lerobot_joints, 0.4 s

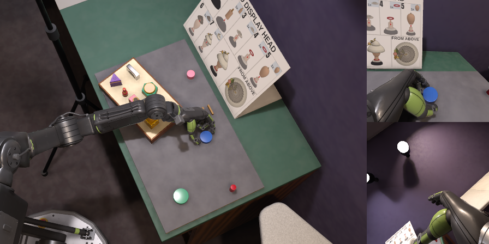R joints 22 21 11 141 -116 64 -108, 403 -117 411, 19 98 -3, 95 -18 28, 96, tips 15 -12 123, 21 106 124, 4 106 125, -13 107 122, -28 104 102. L joints 16 31 15 80 40 -53 37, 573 467 26, 46 -46 -76, -71 -71 0, 30, tips 15 -14 125, 15 -74 126, 7 -44 74, -10 -40 66, -21 -39 60. Torso joints 449. Base. Camera 511 -65 1486, -1 36 -93, 99 12 3
{"right_j1.pos": 22.4, "right_j2.pos": 20.5, "right_j3.pos": 10.6, "right_j4.pos": 141.3, "right_j5.pos": -115.8, "right_j6.pos": 63.6, "right_j7.pos": -108.3, "right_grip.pos": 100, "right_thumb_x.pos": 14.9, "right_thumb_y.pos": -12.0, "right_thumb_z.pos": 123.1, "right_index_x.pos": 21.1, "right_index_y.pos": 105.6, "right_index_z.pos": 124.2, "right_middle_x.pos": 3.9, "right_middle_y.pos": 106.3, "right_middle_z.pos": 125.3, "right_ring_x.pos": -12.5, "right_ring_y.pos": 106.7, "right_ring_z.pos": 121.6, "right_little_x.pos": -28.1, "right_little_y.pos": 104.3, "right_little_z.pos": 102.2, "left_j1.pos": 15.5, "left_j2.pos": 31.5, "left_j3.pos": 15.1, "left_j4.pos": 79.7, "left_j5.pos": 39.7, "left_j6.pos": -53.0, "left_j7.pos": 36.9, "left_grip.pos": 32, "left_thumb_x.pos": 15.2, "left_thumb_y.pos": -13.7, "left_thumb_z.pos": 124.5, "left_index_x.pos": 15.1, "left_index_y.pos": -74.4, "left_index_z.pos": 125.6, "left_middle_x.pos": 6.5, "left_middle_y.pos": -43.6, "left_middle_z.pos": 74.1, "left_ring_x.pos": -9.9, "left_ring_y.pos": -39.8, "left_ring_z.pos": 66.3, "left_little_x.pos": -21.5, "left_little_y.pos": -38.7, "left_little_z.pos": 59.8, "t1.pos": 449.2, "forward.pos": 0.0, "left.pos": 0.0, "turn_left.pos": 0.0}

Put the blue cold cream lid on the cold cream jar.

{"right_j1.pos": 22.4, "right_j2.pos": 20.5, "right_j3.pos": 10.6, "right_j4.pos": 141.3, "right_j5.pos": -115.9, "right_j6.pos": 63.6, "right_j7.pos": -108.3, "right_grip.pos": 100, "right_thumb_x.pos": 14.9, "right_thumb_y.pos": -12.0, "right_thumb_z.pos": 123.1, "right_index_x.pos": 21.1, "right_index_y.pos": 105.6, "right_index_z.pos": 124.3, "right_middle_x.pos": 3.9, "right_middle_y.pos": 106.3, "right_middle_z.pos": 125.3, "right_ring_x.pos": -12.6, "right_ring_y.pos": 106.7, "right_ring_z.pos": 121.6, "right_little_x.pos": -28.2, "right_little_y.pos": 104.3, "right_little_z.pos": 102.2, "left_j1.pos": 15.6, "left_j2.pos": 31.5, "left_j3.pos": 15.1, "left_j4.pos": 79.6, "left_j5.pos": 39.7, "left_j6.pos": -52.9, "left_j7.pos": 36.8, "left_grip.pos": 11, "left_thumb_x.pos": 15.4, "left_thumb_y.pos": -19.5, "left_thumb_z.pos": 124.5, "left_index_x.pos": 15.2, "left_index_y.pos": -65.7, "left_index_z.pos": 125.7, "left_middle_x.pos": 6.5, "left_middle_y.pos": -43.7, "left_middle_z.pos": 74.2, "left_ring_x.pos": -9.9, "left_ring_y.pos": -39.9, "left_ring_z.pos": 66.4, "left_little_x.pos": -21.2, "left_little_y.pos": -38.6, "left_little_z.pos": 59.8, "t1.pos": 449.2, "forward.pos": 0.1, "left.pos": 0.1, "turn_left.pos": 0.0}
